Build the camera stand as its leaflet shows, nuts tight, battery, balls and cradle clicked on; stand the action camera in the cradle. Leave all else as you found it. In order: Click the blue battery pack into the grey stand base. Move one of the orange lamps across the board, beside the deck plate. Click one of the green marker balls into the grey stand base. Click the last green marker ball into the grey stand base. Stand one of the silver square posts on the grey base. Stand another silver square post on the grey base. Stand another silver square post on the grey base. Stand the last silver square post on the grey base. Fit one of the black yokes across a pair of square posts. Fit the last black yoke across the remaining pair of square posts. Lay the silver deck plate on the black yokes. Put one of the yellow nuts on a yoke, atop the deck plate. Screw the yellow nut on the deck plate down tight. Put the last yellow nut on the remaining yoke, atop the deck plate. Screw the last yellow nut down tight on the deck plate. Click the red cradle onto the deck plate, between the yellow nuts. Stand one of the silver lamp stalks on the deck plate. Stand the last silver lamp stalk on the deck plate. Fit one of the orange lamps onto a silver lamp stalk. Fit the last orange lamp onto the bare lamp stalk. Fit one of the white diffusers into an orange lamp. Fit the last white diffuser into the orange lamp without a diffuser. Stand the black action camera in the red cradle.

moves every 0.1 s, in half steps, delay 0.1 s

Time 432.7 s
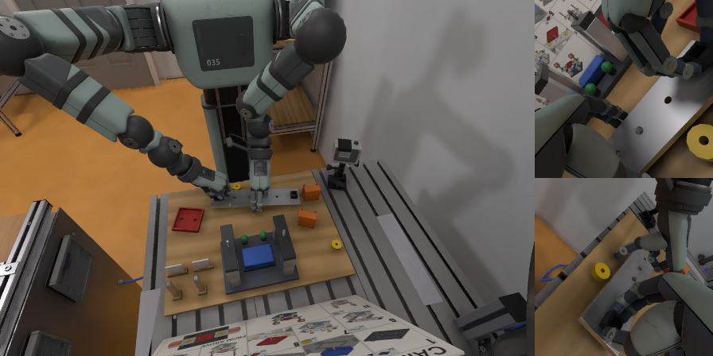C549 R464647360495600499600505507014t513527603i520554604m505553605r492536547e395545359 L492653363495600498492502600071t512503604i519419606m505419605r492467555e524549377

Lt501494500i500503500m500504500
Lm500505500
Lt500496500i500503500m500505500
Lt500496500i500503500m500505500
Lt500495500m500505500
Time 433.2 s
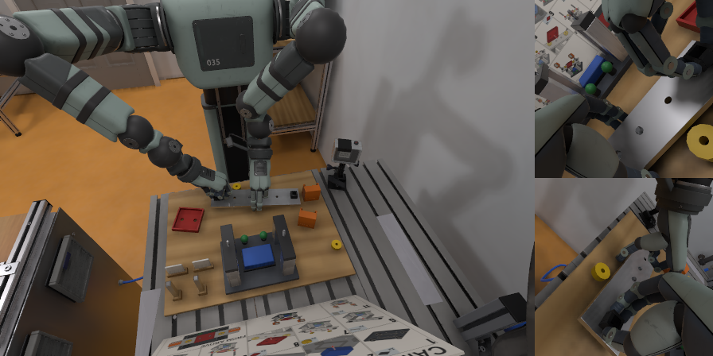C549 R464647360495600499600505507014t513527603i520554604m505553605r492536547e395545359 L492653363495600498492502600061t513497605i519422606m505424605r492467555e524549377

Li501503500m500500499
Lt500496500i501503500m500499500
Lt500501500
Lt500497500i499500500m500502500
Lt500486499i499505500m500508499r500499499
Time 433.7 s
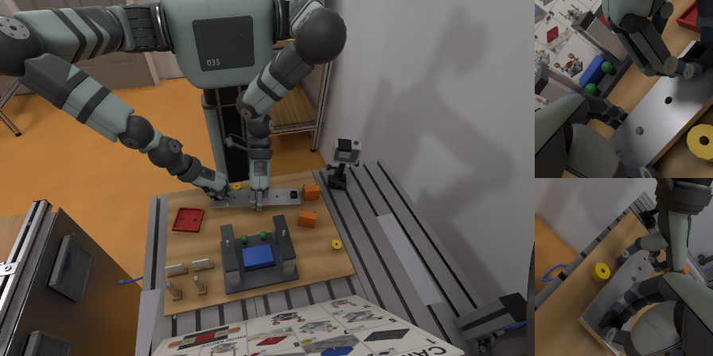C549 R464647360495600499600505507014t513527603i520554604m505553605r492536547e395545359 L492653363495600498492502600057t513494605i520425606m505424605r492467555e524549377

Lt501475496i499511500m500513498r500500498
Lt502471495i499514500m500514498r500500497
Lm500514498
Lt502471494i499516499m500516498r500500498
Lm500516497r500500498
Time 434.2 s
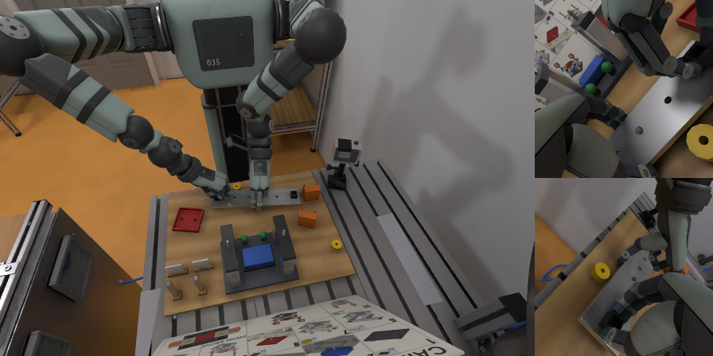C549 R464647360495600499600505507014t513527603i520554604m505553605r492536547e395545359 L492653363495600498492502600052t513491605i520426606m505426605r492466552e524549377

Lr500500498
Rt501513496i499494498m500493497
Rt500505499i500498500m500497499 Li499515499r500500498
Rt500499500i500501500m500501500
hold
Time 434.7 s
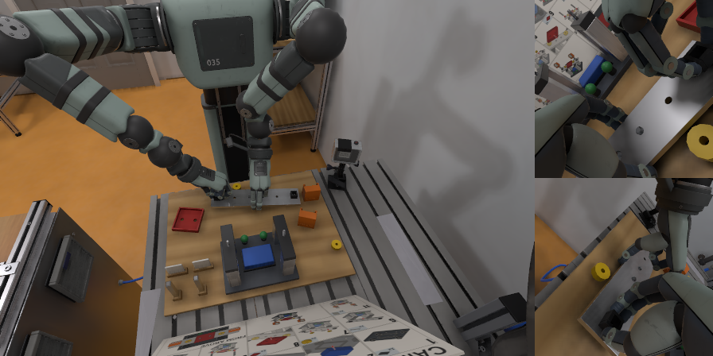C549 R464647360495600499600505507016t513526604i520554605m505554605r492536547e395545359 L492653363495600498492501600052t513491605i520426606m505426605r492466549e524549377

Ri500501500m500501500 Lr500499499
Rt500499500i500501500m500501500
R500496502
R496480499500502502500t500497500i500503500m500503500
R489460496500506502500 Lr499499499
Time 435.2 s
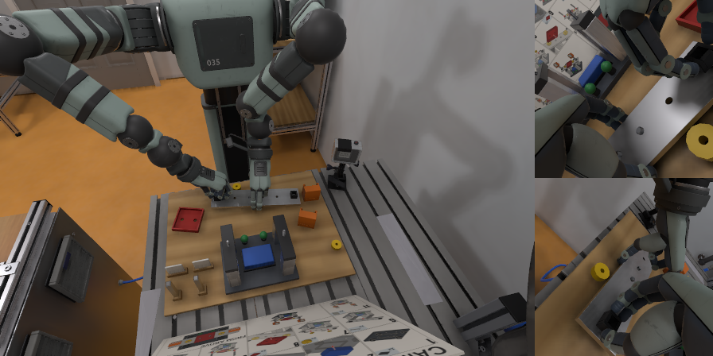C549 R464645359494600499600506507020t512524604i520556605m505557605r492536547e395544360 L492653363495600498492501600052t513491605i520426606m506426605r492465548e524549377

R469440483500518498500t500497500m500503500r500500501
R449430471500530498500m500501500r500499504
R436426464498540498500t500495500i500504500m500504500
R431428460498548498500t500491501i500507501m500507500r500499505
R431432459500552498500t500490501i500509501m500509500r500499504e424484569
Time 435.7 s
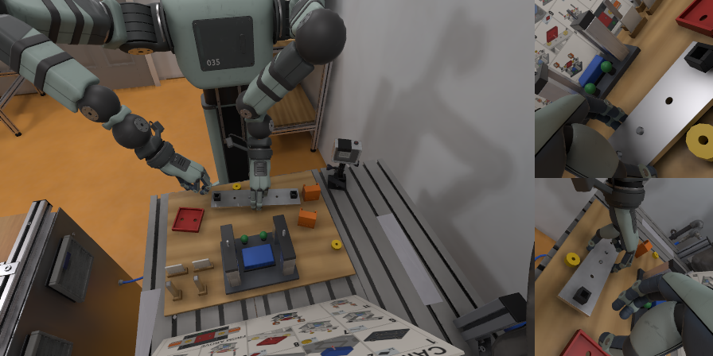C549 R450627351497600500597503476031t512518604i520562605m505562605r492535551e376533375 L492653364495600498492502600052t513491605i520426606m506426605r491465547e524549377

R431434459500554498500r500499504
R431432459498554500500
R431432459498550500500
R435436461498542500500
R440442465498534500500
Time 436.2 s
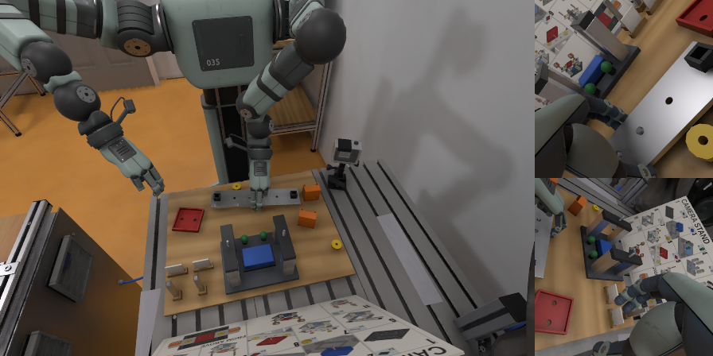C549 R431609339500600500575501434044t512511605i520568606m506568605r492534555e361532393 L492653364495600498492502600052t513491605i520426606m506426605r491465547e524549377

R455456472498522502500
R473472484500512502500e490508510
R487486493
hold
hold
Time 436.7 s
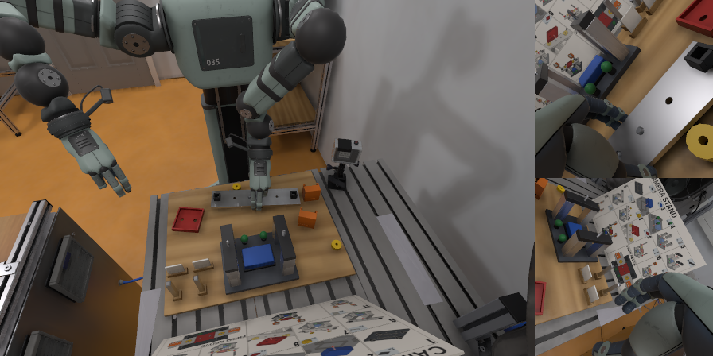C549 R423602335500600500567500426044t512511605i520568606m506568605r492534555e358533397 L492653363495600498492501600052t513491605i520426606m506426605r491465547e524549377

hold
hold
hold
hold
R503498503
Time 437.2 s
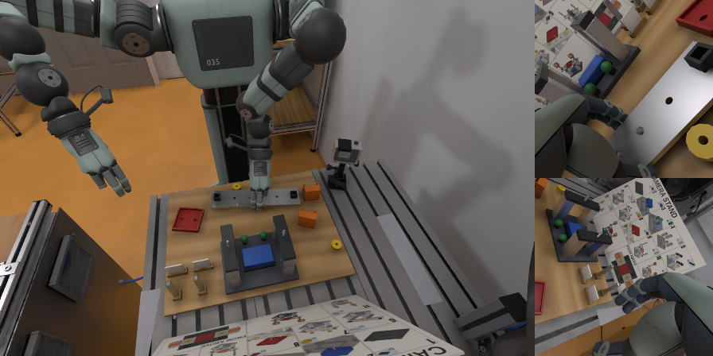C549 R424602335499600500567501426044t512511605i520568606m506568605r492534555e358533397 L492653363495600498492502600052t513491605i520426606m506426605r491465547e524549377

hold
Li500514499m499515498r500499500
hold
hold
L502490502
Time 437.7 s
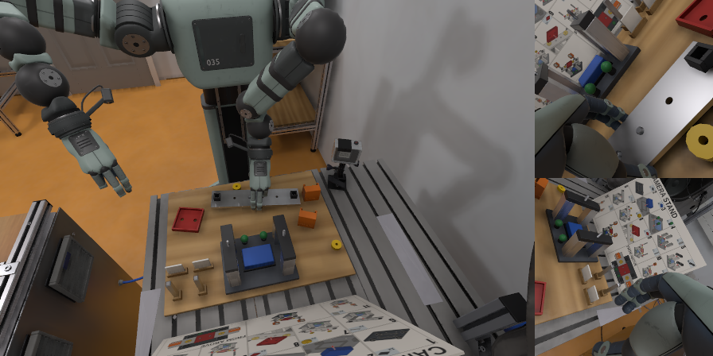C549 R424602335499600500567501426044t512511605i520568606m506568605r492534555e358533397 L492653363495600498492502600052t513491605i520426606m505426605r491464547e524549377

L502482502
L502470502
L501456504
L502442502
L502432498
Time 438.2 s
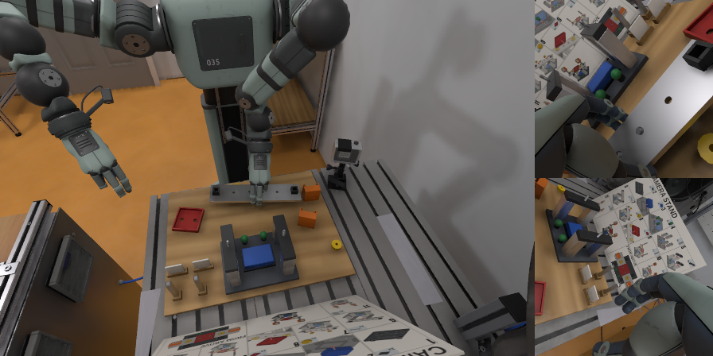C549 R424602335499600500567501426044t512511605i520568606m506568605r492534555e358533397 L492644363495600498492502600052t513491605i520426606m505426606r491464547e525541380

L503428484500498498500
L505428468500496498500
L506436452500494498500
L506446442500494498500e531476519
L504456433498494498500e523490509
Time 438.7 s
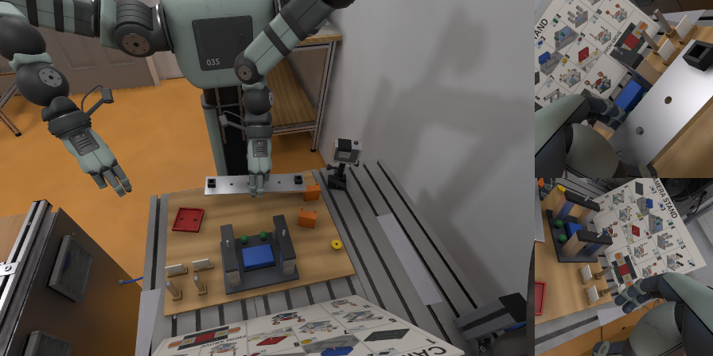C549 R424602335499600500567501426044t512511605i520568606m506568605r492534555e358533397 L493627353496600498488501599052t513491605i520426606m505426606r491464547e532527386

L505466428498492498500
L505476421500492498500
L505482421500492498500
L506486424498494498500
L506488426498494498500
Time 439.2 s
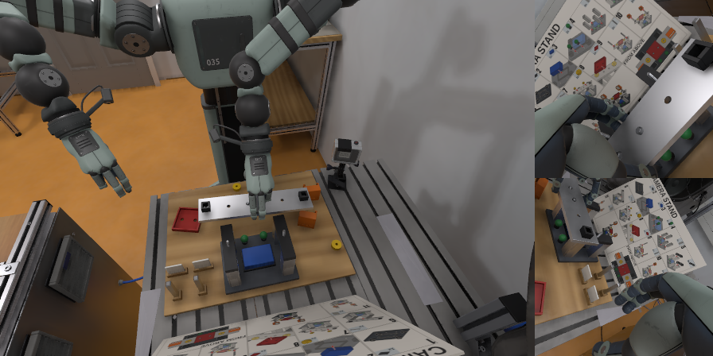C549 R424602335499600500567501426044t512511605i520568606m506568605r492534555e358533397 L495621329499600498481502598052t513491605i520426606m505426606r491464547e532529385

L506492436
L505496448500496500500
L503502466
L504504480
L502502492
